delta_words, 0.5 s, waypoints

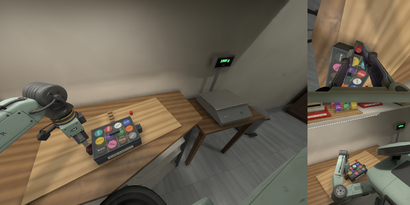R -305 416 238, 0 100 0, -75 0 66, 25. Base. Camera 1350, 0 64 77, 100 0 0

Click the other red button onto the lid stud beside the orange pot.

R right 40 up 24 away 67 cw 10 open 11
